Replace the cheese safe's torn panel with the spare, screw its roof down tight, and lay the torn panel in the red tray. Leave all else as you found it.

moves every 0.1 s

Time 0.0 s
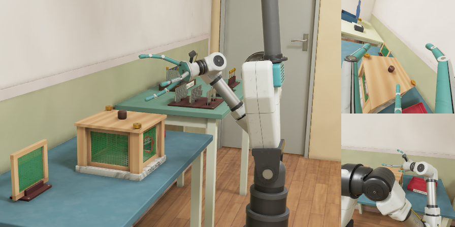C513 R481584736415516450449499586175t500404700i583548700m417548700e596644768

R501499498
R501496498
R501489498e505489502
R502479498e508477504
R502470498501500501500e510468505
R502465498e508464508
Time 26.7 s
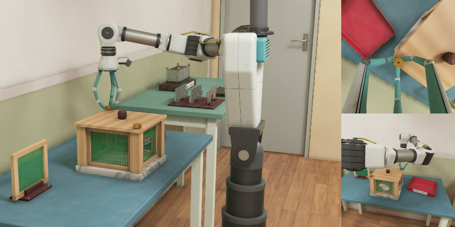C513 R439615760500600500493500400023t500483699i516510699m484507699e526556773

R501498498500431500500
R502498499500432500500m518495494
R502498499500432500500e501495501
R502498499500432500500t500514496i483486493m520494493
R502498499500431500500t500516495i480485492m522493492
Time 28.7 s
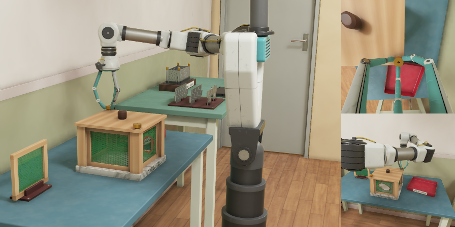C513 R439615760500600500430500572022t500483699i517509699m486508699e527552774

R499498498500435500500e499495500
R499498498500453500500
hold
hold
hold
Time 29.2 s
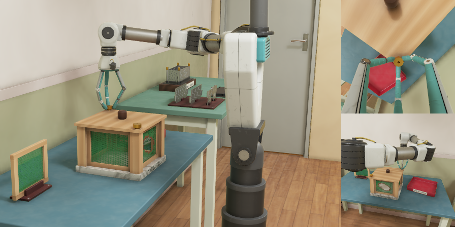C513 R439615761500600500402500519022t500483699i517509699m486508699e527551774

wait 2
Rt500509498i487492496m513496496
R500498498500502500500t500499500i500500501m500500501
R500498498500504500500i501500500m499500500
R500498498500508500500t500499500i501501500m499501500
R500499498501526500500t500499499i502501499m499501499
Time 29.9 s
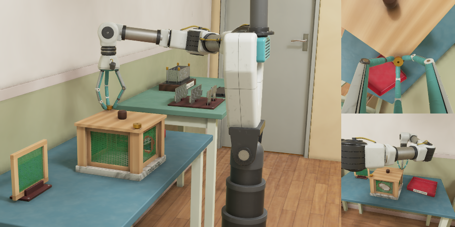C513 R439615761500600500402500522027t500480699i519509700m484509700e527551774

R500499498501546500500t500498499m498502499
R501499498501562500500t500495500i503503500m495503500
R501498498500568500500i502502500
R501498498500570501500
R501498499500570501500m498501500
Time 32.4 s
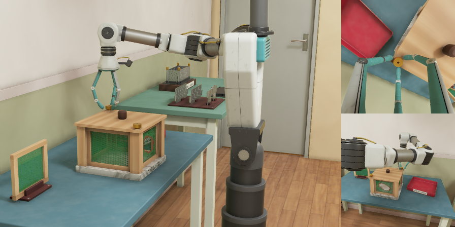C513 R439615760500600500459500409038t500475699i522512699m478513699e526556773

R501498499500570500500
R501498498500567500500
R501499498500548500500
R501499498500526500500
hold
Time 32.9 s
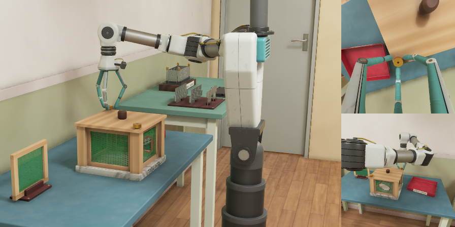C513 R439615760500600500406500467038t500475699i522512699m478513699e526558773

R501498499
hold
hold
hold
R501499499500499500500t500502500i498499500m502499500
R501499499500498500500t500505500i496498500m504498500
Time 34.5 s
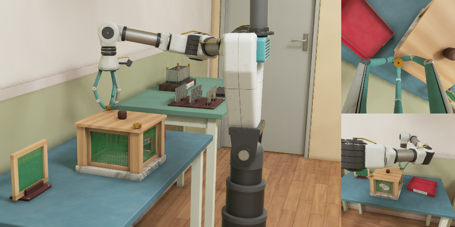C513 R439615761500600500484500401023t500483698i516509699m485510699e527556773

R500498498500432500500t500517494m523485490
R500498498500431500500i476487490
R501498498500431500500
R501498498500431500500
R501498498500431500500
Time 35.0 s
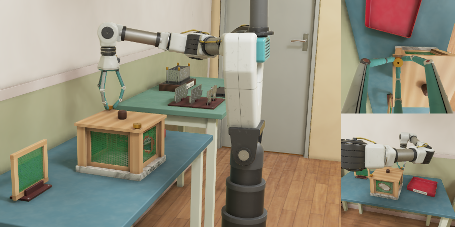C513 R439615760500600500574500433023t500483698i516509699m485509699e526555773

R501498499500431500500t500512497i484491494m516491494
R501498499500432501500
R501498499500432501500
R501498499500432501500
R501498499500431500500
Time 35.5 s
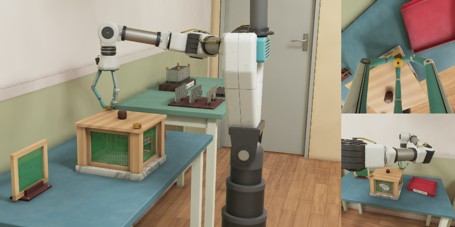C513 R439615760500600500597500525023t500482699i515509699m484509699e527554773

R501498499501431500500
R501498499500431500500
R501498499500432500500t500514496i483490494m519491493
R501498499500432500500e502495501
R501498499500432500500m518491493
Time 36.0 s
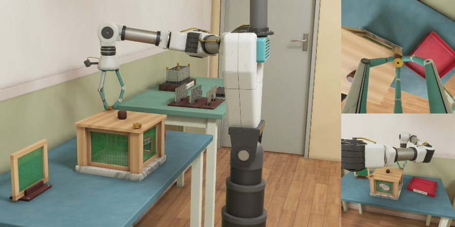C513 R439615760500600500532500595023t500482699i515509699m484509699e527553773

R501498499500431500500t500516495i481489492m521489492
R501498499500431500500t500518494i478488491m523488491
R501498499500431500500t500519493i477487490m524487490
R501498499500431500500
R501498499500432500500
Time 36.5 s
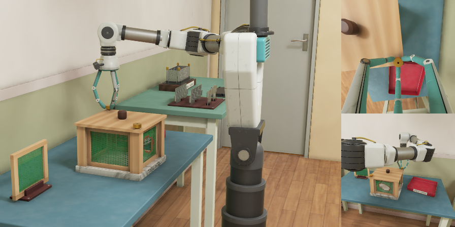C513 R439615760500600500438500578023t500482699i516508699m485509699e527552774

R501498500500432500500
R500498500500435500500
R500498500500453500500
hold
hold
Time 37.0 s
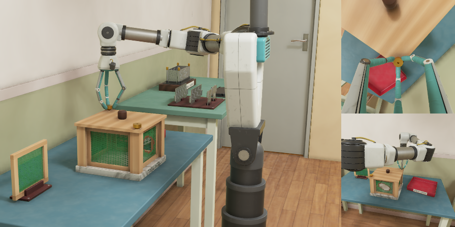C513 R439615760500600500402500520023t500482699i516508699m485509699e527551774

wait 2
Rt500518494i476489490m523486490
Rt500509497i487494496m512493496
R500498499500502500500t500500499i500500501m500500501
R500498499500503500500t500499500i501500500m499501500
R501498499500504500500t500499500i501501500m499501500
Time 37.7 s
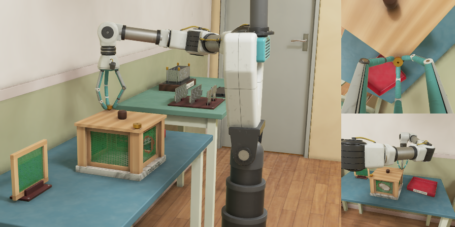C513 R439615760500600500402500520027t500480699i518508700m484510700e527551774

R501499499500516500500t500499500i501501499m498501499
R501499499500537500500t500498500i501502500m498501500
R501499499500555500500t500496500i504503499m496502500
R501498498501565500500i503504500
R501498498501569500500i502502500m497501500
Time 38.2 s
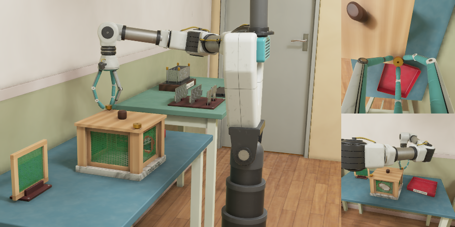C513 R439615761500600500433500574036t500476699i522512699m480512699e527552774

R500498498501570500500m498501500
R500499498500571501500
R501499499500571501500e502500501
R501499499500571500500
R501498499500570500500
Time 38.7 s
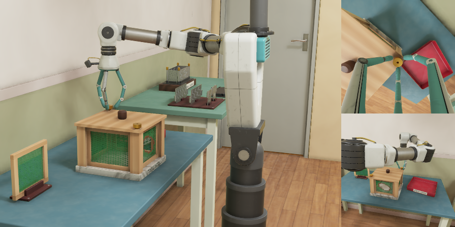C513 R439615761500600500529500596037t500476699i522512699m478513699e527552774

R500498498500570500500
R501499498501570500500
R501499498501571500500
R501499498500571500500
R501498498500571500500
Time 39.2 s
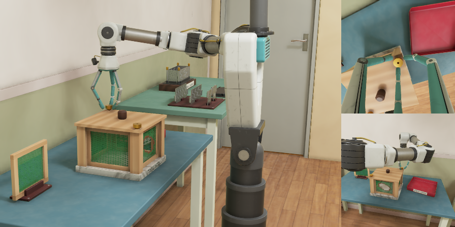C513 R439615760500600500597500526037t500476699i522512699m478513699e526553773

R501498499500570500500
R501498499500570500500
R501499499500570500500
R501499499501571500500
R501498499501571500500
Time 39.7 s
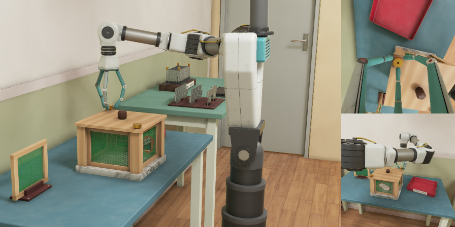C513 R439615760500600500572500431037t500476699i522512699m478513699e527555773

R500498498501571500500
R500498498500570500500e501501500
R501498498500570500500
R501498499500570500500
R501498499500571500500
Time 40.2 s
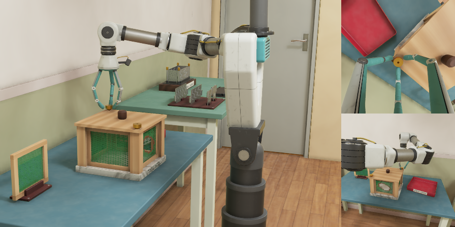C513 R439615760500600500479500402037t500476699i522512699m478513699e526555773

R501499499500571500500
R501499499500571500500
R501499499500570500500
R501499498500558500500
R501499498500537500500
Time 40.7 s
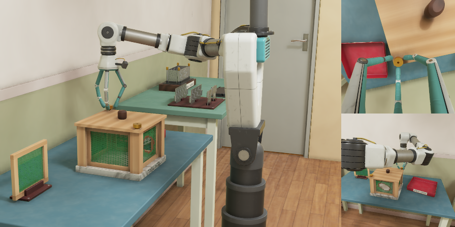C513 R439615760500600500408500461037t500476699i522512699m478513699e526557773

hold
hold
hold
hold
R501498499501499500500t500501500i498499500m502499500
R501498499501498500500t500504500i496498500m504498500
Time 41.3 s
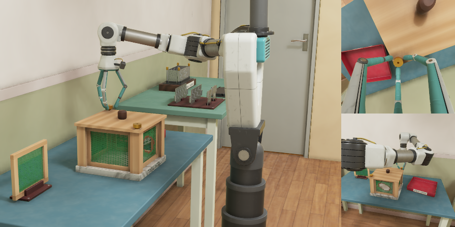C513 R439615760500600500405500469036t500476699i521512699m479512699e526557773

R500498499500496500500i496498500
R500498498500494500500t500504500i496498500m504498500
R501498499500487500500t500504500i496498500m504498500
R501498499500478500500i496498500m504498500
R501498499500462500500t500499500i500499500m504498500
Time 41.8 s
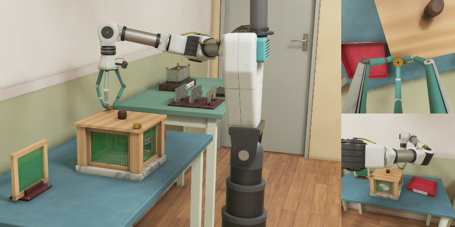C513 R439615760500600500412500452026t500481699i517511700m484510700e526557773

R501499499500448500500t500505498i492494497m508495497
R501499499500438500500t500513496i483488493m516490494
R501499499500434500500t500514496i482488493
R501498499500432500500i484488493
R501498499500431500500m516491494
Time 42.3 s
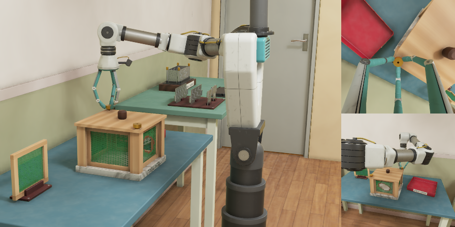C513 R439615760500600500484500401023t500482699i515511699m485509699e526556773

R501498499500431500500i485487494
R501498499500431500500
R501498499500432500500
R501498499500432500500i484486493m517490493
R501498499500431501500e503495502
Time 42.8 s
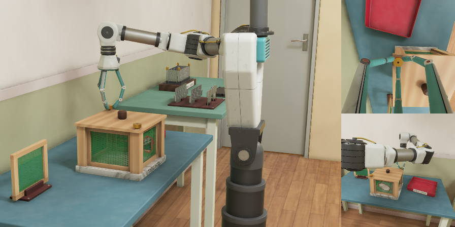C513 R439615760500600500574500432023t500482699i515510699m485509699e526555773

R501498499500431501500
R501498500500431500500t500515495i481484491m519489492
R500498499500431500500t500517494i479483490m522488490
R500498499500431500500t500518494i478482490m523487490
R500498499500432500500i479482490
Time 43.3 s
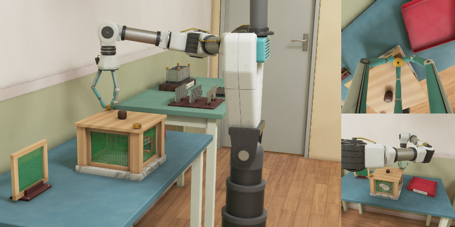C513 R439615760500600500597500526023t500482698i515510699m485509699e527553773

R500498499500432501500t500517494
R500498499500432500500
R500498499500431500500
R500498499500431500500
R500498499500431500500
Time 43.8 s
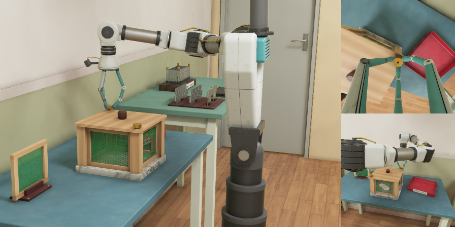C513 R439615760500600500531500595023t500482698i515509699m486509699e527553773

R500498499500431501500
R500498498500431501500
R500498498500431500500
R500498498500431500500
R500498498500431500500t500512497i486487494m514491495
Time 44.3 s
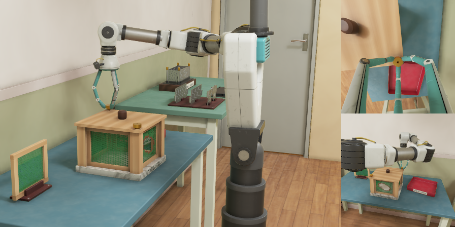C513 R439615761500600500437500578023t500482698i516509699m486509699e527552774

R500498498500432500500
R501498498500435500500t500514496i483486493m516490494e499496500
R501498498500454500500t500513496i485488494m513491495
R501498498500475500500t500515495i482487492m515490493
Rt500517494i480486491m518488492
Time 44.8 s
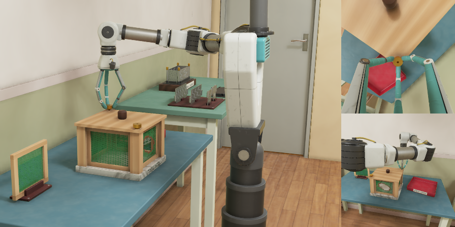C513 R439614760500600500402500519023t500481699i516508699m486509699e527551774

Rt500514496i483488493m514490494
Rt500513496i485488494m512491495
hold
Rt500507498i492494497m507495497
R501499498501501500500t500501500i499500500m501500500
R501499498501503500500t500499500i501500500m499500500
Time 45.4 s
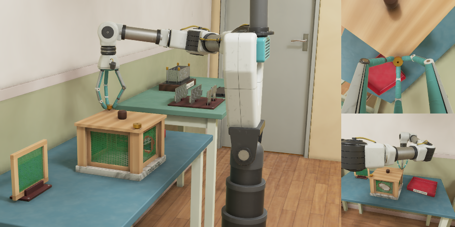C513 R439614760500600500402500519025t500480699i517510700m485510699e527551774

R501498498500504500500t500498500i501500500m499501500
R501498499500515500500t500498500i502500500m499501500
R501499499500533500500t500497500i502501500m498501500
R501499499500551500500i503501500m498501500
R501499498500560500500t500499500
